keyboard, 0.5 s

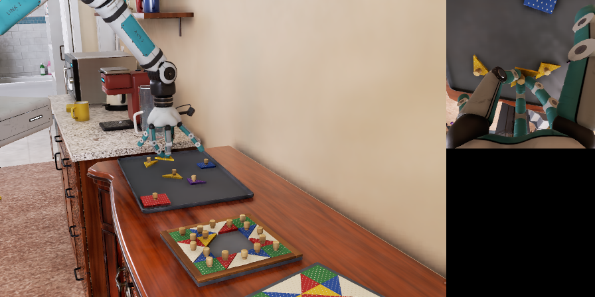R -186 431 1451, 0 100 0, -31 0 -95, 11, tips 0 -13 147, 106 -34 135, 9 11 147, -8 11 148, -108 -35 133. Camera 499, 0 28 96, 100 1 0

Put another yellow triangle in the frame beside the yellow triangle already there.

> d51 r14 s116 q1 x11 index -1 1 0 little 2 0 2
